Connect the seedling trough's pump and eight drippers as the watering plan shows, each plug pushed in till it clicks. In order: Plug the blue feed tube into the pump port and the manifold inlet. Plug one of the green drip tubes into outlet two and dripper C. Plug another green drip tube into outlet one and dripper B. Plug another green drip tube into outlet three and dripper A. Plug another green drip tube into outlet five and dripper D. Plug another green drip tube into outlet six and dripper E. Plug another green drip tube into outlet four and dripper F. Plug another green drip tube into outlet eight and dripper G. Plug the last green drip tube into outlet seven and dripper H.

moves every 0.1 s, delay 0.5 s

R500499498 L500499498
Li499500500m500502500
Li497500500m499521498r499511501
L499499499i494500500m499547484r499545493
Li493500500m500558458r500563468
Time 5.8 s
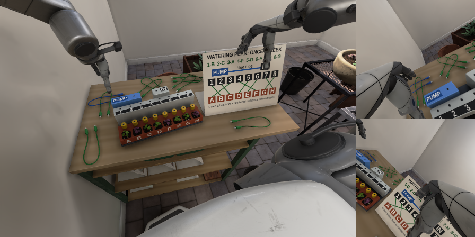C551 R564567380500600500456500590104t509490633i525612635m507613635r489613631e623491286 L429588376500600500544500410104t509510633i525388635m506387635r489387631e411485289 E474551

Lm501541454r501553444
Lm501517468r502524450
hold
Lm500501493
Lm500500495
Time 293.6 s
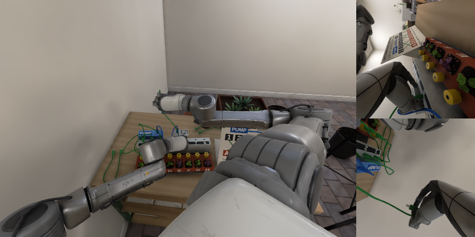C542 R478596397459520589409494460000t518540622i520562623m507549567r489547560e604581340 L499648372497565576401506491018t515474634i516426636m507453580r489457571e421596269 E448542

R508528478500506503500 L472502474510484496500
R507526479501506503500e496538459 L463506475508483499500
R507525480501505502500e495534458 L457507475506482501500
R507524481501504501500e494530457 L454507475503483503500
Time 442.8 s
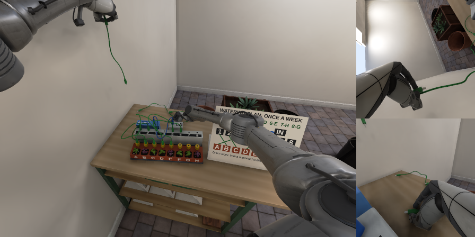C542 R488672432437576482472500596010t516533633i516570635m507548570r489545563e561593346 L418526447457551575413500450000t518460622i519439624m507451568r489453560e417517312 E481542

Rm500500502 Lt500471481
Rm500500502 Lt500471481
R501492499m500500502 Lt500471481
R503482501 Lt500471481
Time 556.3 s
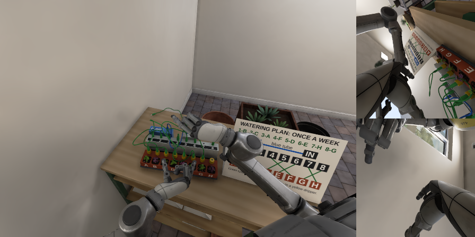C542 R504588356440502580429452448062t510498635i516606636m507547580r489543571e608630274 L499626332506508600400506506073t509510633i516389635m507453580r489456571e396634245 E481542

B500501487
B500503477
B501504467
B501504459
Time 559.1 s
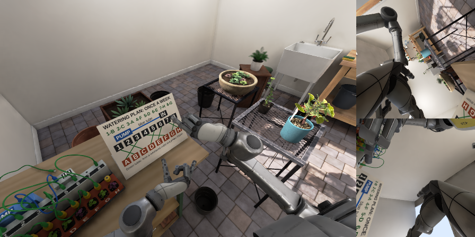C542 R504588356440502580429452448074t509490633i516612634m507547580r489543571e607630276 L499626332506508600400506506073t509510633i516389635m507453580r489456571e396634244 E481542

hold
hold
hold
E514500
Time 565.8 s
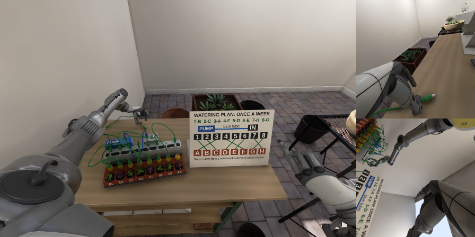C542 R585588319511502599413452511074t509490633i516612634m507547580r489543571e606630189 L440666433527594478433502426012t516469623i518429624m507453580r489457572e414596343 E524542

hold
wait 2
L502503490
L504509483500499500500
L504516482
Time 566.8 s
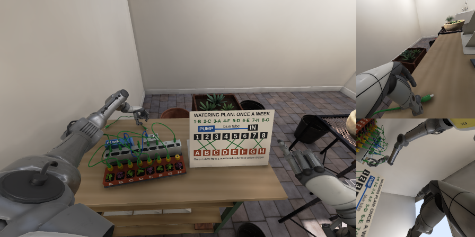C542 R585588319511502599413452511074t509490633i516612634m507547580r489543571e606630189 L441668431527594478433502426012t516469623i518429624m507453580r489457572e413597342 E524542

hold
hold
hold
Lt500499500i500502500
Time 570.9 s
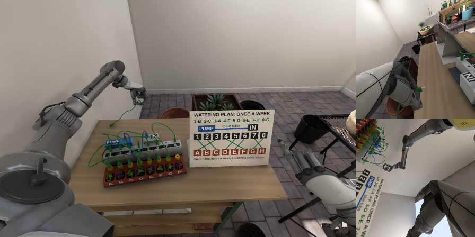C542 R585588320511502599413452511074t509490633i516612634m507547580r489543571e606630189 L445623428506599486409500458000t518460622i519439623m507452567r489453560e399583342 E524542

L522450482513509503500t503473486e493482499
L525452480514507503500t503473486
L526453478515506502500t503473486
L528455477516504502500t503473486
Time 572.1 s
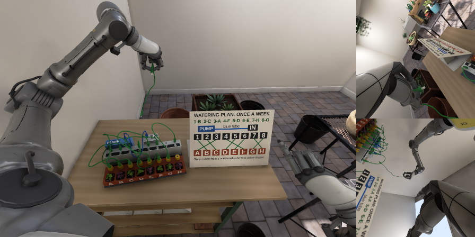C542 R585588320511502599413452511074t509490633i516612634m507547580r489543571e606630189 L471564410491589544401495489000t518460621i519439623m507452567r489453560e392563343 E524542

L532467478519497499500t502488495i500512494
L530468479519497499500t502486495i500513493
L528470481518497500500t502488495i501512494
L525474483516497500500
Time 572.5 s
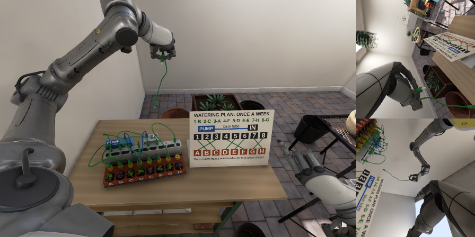C542 R585588320511502599413452511074t509490633i516612634m507547580r489543571e606630189 L484548401488575566401497486000t518460622i521439624m507451567r489453559e396559347 E524542

L521477486514498500500
L516481489512499500500
L513484490510499499500
L511487492508499499500
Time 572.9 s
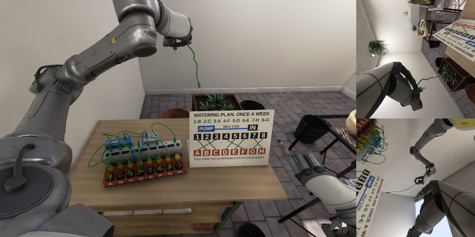C542 R585588320511502599413452511074t509490633i516612634m507547580r489543571e605630189 L497534394486555582402503481000t518461622i519439623m507451567r489453560e407554353 E524542

L508488494507499500500
L504492497
L501496498502500500500
hold
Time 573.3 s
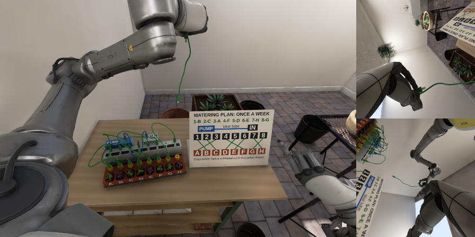C542 R585588320511502599413452511074t509490633i516612634m507547580r489543571e605630189 L505524389483538591402506479000t518461622i519439624m507451567r489453560e418550358 E524542

L499500499
hold
hold
hold
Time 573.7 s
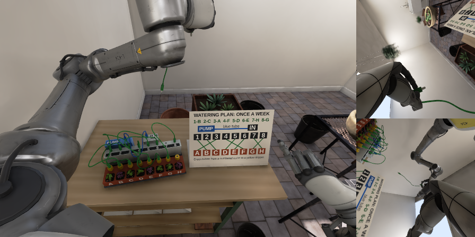C542 R585588320511502599413452511074t509490633i516612634m507547580r489543571e605630189 L508520387482532593403508479000t518461622i519439624m507451567r489453560e423548360 E524542

hold
hold
hold
hold
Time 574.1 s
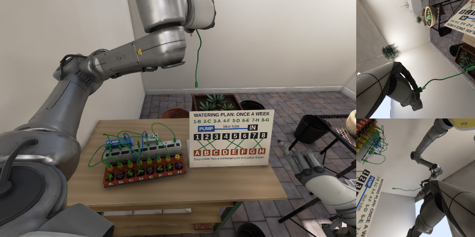C542 R585588320511502599413452511074t509490633i516612634m507547580r489543571e605630189 L509521387482531593403508479000t518461622i519439624m507451567r489453560e423549360 E524542

hold
hold
hold
hold
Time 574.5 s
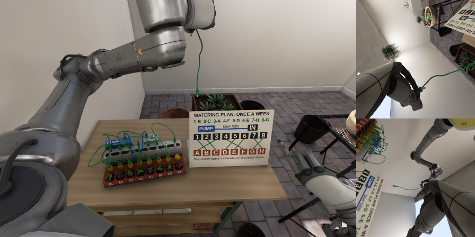C542 R585588320511502599413452511074t509490633i516612634m507547580r489543571e605630189 L509521387482531593403508479000t518461622i519439624m507451567r489453560e423549360 E524542

hold
hold
hold
hold
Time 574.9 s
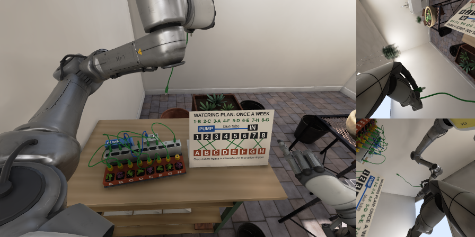C542 R585588320511502599413452511074t509490633i516612634m507547580r489543571e605630189 L509521387482531593403508479000t518461622i519439624m507451567r489453560e423549360 E524542

hold
hold
hold
hold
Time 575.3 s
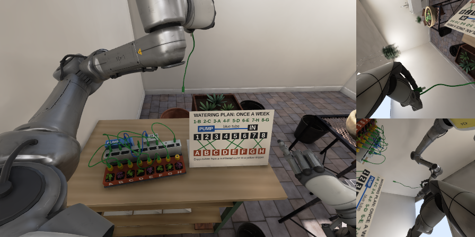C542 R585588320511502599413452511074t509490633i516612634m507547580r489543571e605630189 L509521387482531593403508479000t518461622i519439624m507451567r489453560e423549360 E524542

hold
hold
hold
hold
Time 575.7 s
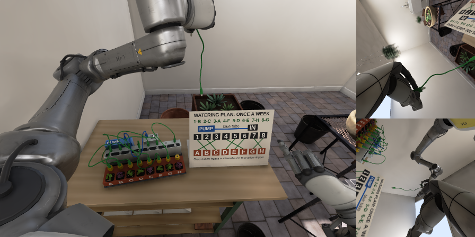C542 R585588320511502599413452511074t509490633i516612634m507547580r489543571e605630189 L509521387482531593403508479000t518461622i519439624m507451567r489453560e423549360 E524542

hold
hold
hold
hold
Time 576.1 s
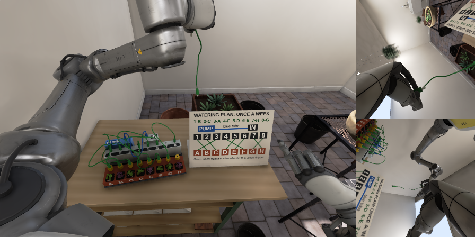C542 R585588320511502599413452511074t509490633i516612634m507547580r489543571e605630189 L509521387482531593403508479000t518461622i519439624m507451567r489453560e423549360 E524542

hold
hold
hold
hold
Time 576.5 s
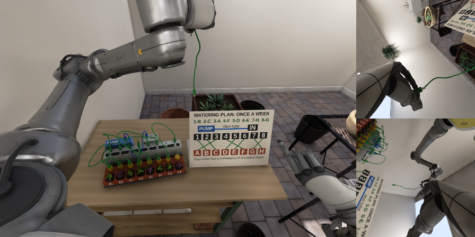C542 R585588320511502599413452511074t509490633i516612634m507547580r489543571e605630189 L509521387482531593403508479000t518461622i519439624m507451567r489453560e423549360 E524542

hold
hold
hold
hold
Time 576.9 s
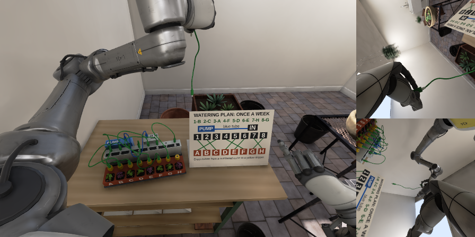C542 R585588320511502599413452511074t509490633i516612634m507547580r489543571e605630189 L509521387482531593403508479000t518461622i519439624m507451567r489453560e423549360 E524542

hold
hold
hold
hold
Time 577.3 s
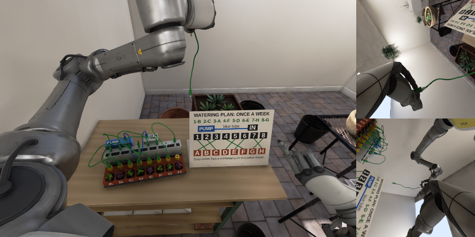C542 R585588320511502599413452511074t509490633i516612634m507547580r489543571e605630189 L509521387482531593403508479000t518461622i519439624m507451567r489453560e423549360 E524542

hold
hold
hold
hold
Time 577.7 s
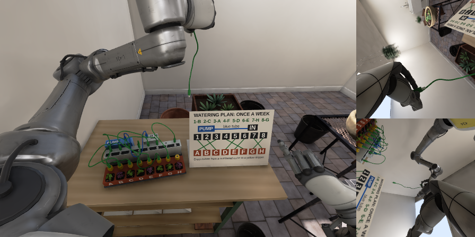C542 R585588320511502599413452511074t509490633i516612634m507547580r489543571e605630189 L509521387482531593403508479000t518461622i519439624m507451567r489453560e423549360 E524542

hold
hold
hold
hold
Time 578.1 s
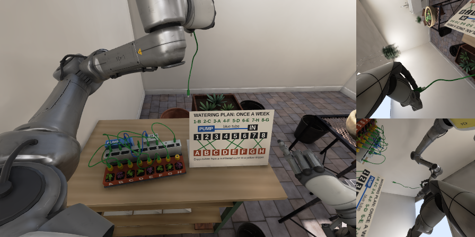C542 R585588320511502599413452511074t509490633i516612634m507547580r489543571e605630189 L509521387482531593403508479000t518461622i519439624m507451567r489453560e423549360 E524542

hold
hold
hold
hold
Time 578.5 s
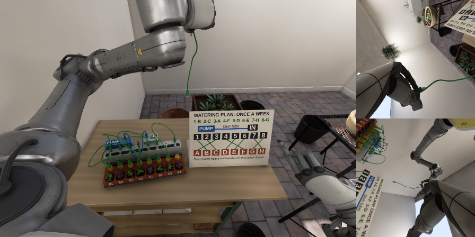C542 R585588320511502599413452511074t509490633i516612634m507547580r489543571e605630189 L509521387482531593403508479000t518461622i519439624m507451567r489453560e423549360 E524542

hold
hold
hold
hold
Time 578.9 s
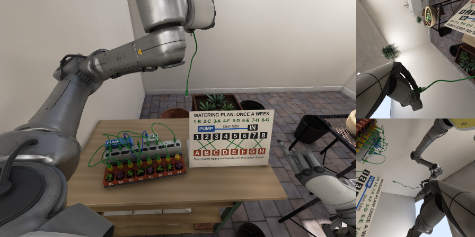C542 R585588320511502599413452511074t509490633i516612634m507547580r489543571e605630189 L509521387482531593403508479000t518461622i519439624m507451567r489453560e423549360 E524542

hold
hold
hold
hold
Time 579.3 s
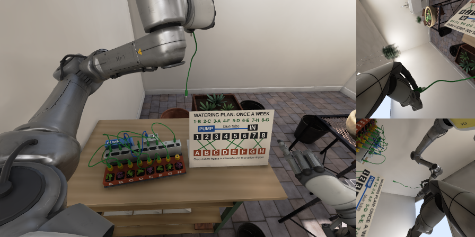C542 R585588320511502599413452511074t509490633i516612634m507547580r489543571e605630189 L509521387482531593403508479000t518461622i519439624m507451567r489453560e423549360 E524542

hold
hold
hold
hold
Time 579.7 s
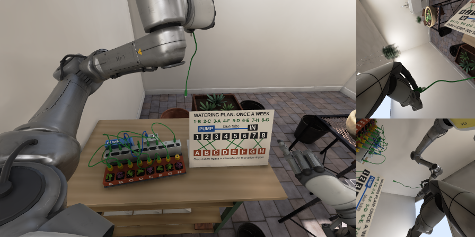C542 R585588320511502599413452511074t509490633i516612634m507547580r489543571e605630189 L509521387482531593403508479000t518461622i519439624m507451567r489453560e423549360 E524542

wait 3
R495490505499501500500t501505501i500497501
R490480512498503501500t501508501i500494501
R482471520497503500500t502510501i500491501
R475468525497502498500t502510500i500490500
R470469528496500494500t502509500i500491500e584408561
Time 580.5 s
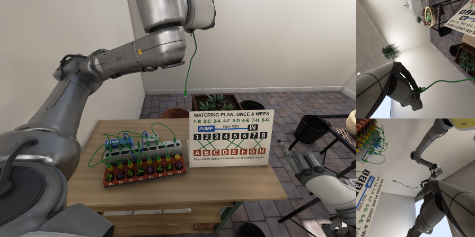C542 R585588320511502599413452511074t509490633i516612634m507547580r489543571e605630189 L509521387482531593403508479000t518461622i519439624m507451567r489453560e423549360 E524542

R468473529496498491500t502509500i500490500
R466478530494495489500t502509500i500490500
R463480532492492487500t502510500i500489500
R463484532491490485500t502509500i500490500
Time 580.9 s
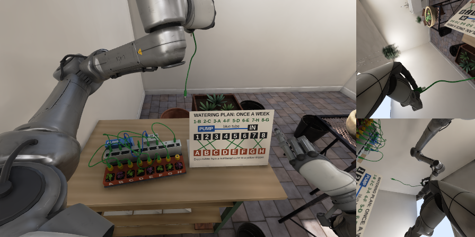C542 R580580326514505599413453515060t510499634i516604636m507547580r489543571e618622196 L509521388482531593403508479000t518461622i519439624m507451567r489453560e423549360 E524542

R465488530490488485500t502509500i500489500
R466492529489487487500t501508500i500489500
R468494528488486488500t501507500i500495500
R469497527488486489500t501507500i500495500
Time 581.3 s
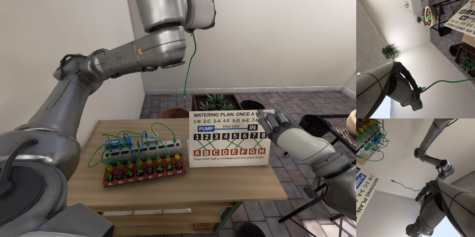C542 R567570339512510599408465514041t512511634i516591636m507547580r489543571e645586222 L508521387482531593403508479000t518461622i519439624m507451567r489453560e423548359 E524542

R471498527488486489500t500505499i501491498
R471500527487486490500t500499500i500499500
R473501527487485491500t500501500i499501500
R474502527487485492500t501510498i501492498m500500499r500500499
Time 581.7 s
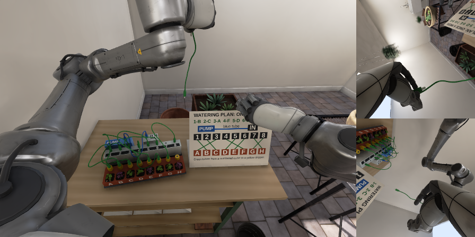C542 R553567352499522598401485502024t514522634i516577636m507547580r489543571e647558248 L508520387482531593403508479000t518461622i519439624m507451567r489453560e423548359 E524542

R475503528487485493500t500499500i499500500m499500500r500501500
R475504529487485495500t500499501m500500501r500500501
R476506529487485496500t499496501i499506501m500500501e459493542
R477508530487485497500
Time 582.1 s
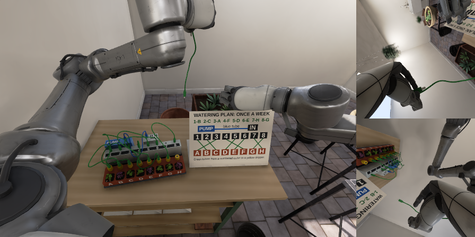C542 R540568363485539591401498484018t515526634i517572635m507547580r489543571e639536265 L508521387482531593403508479000t518461622i519439624m507451567r489453560e423548359 E524542

R477509531487485498500
R477509531488486499500
R478510531490487500500
R481509526492490501500
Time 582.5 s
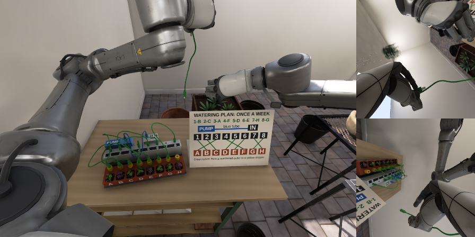C542 R529570375470556577407502463016t515528634i516572635m507547580r489543571e625523281 L508521387482531593403508479000t518461622i519439624m507451567r489453560e423548359 E524542

R485507520495494500500
R492503511498498500500
hold
R501499498
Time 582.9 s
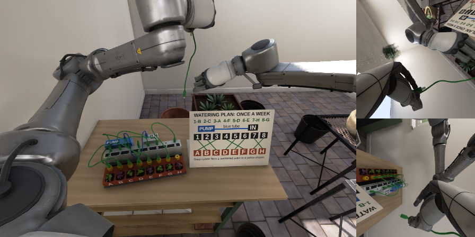C542 R519575387457569558418495444017t515528634i516574635m507547580r489543572e605525298 L508520387482531593403508479000t518461622i519439624m507451567r489453560e423548359 E524542

hold
R501499498500500500500
hold
hold
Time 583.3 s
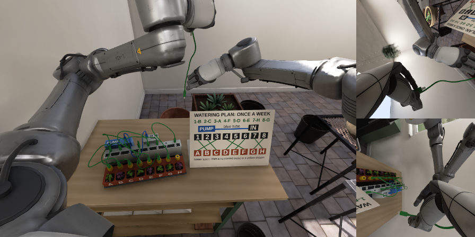C542 R514578394451572549423491437017t515528634i516574635m507547580r489543572e588532308 L508520387482531593403508479000t518461622i519439624m507451567r489453560e424548358 E524542

R500499498
hold
R499505497
R496513497
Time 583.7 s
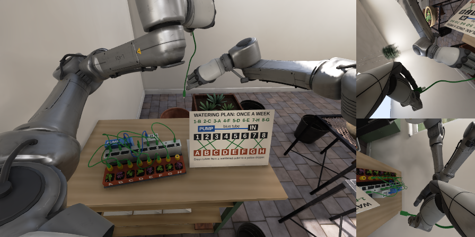C542 R514578395452572549423491437017t515528634i516574635m507547580r489543572e588532309 L508520387482531593403508479000t518461622i519439624m507451567r489453560e423548359 E524542

R493519498
R491519501
R490516504
R489511508500500500500
R489506509
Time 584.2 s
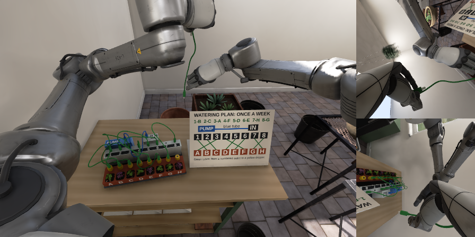C542 R514578395452572549423491437017t515528634i516574635m507547580r489543572e588533309 L508520387482531593403508479000t518461622i519439624m507451567r489453560e423548359 E524542

R491502507
R496500503
hold
hold
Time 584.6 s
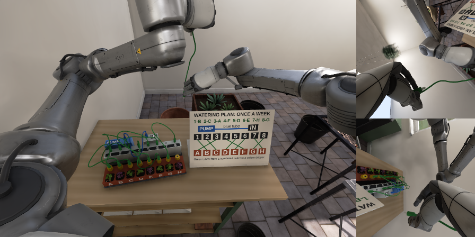C542 R510586396451572549423490437017t515528634i516574635m507547580r489543572e585538310 L508520387482531593403508479000t518461622i519439624m507451567r489453560e423548359 E524542

hold
hold
hold
hold
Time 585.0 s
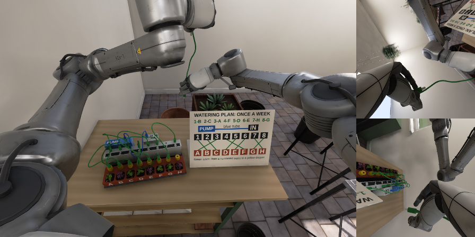C542 R506588399451573549423490437017t515528634i516574635m507547580r489543572e577542312 L508520387482531593403508479000t518461622i519439624m507451567r489453560e424548359 E524542

R502498496
R502498495
hold
hold
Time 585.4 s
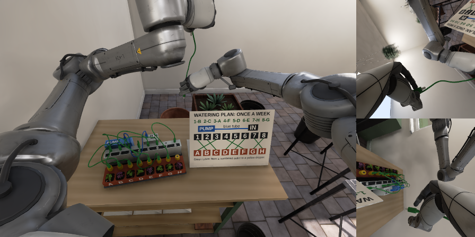C542 R506588400451573549423490437017t515528634i516574635m507547580r489543572e577542313 L508520387482531593403508479000t518461622i519439624m507451567r489453560e423548359 E524542

hold
Ri500501500
R500500498t501504500i500497500
R499500498t501505500i500496500
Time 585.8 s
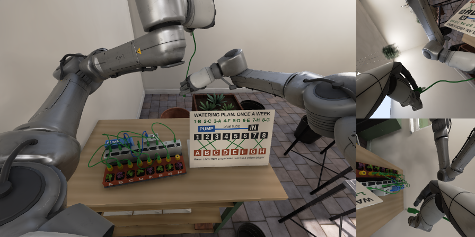C542 R507588399452573549423490437017t515528634i516574635m507547580r489543572e578542312 L508520387482531593403508479000t518461622i519439624m507451567r489453560e423548359 E524542

hold
Rt501504500i500496500
R501498498i500496500
Rt500503500i500496500
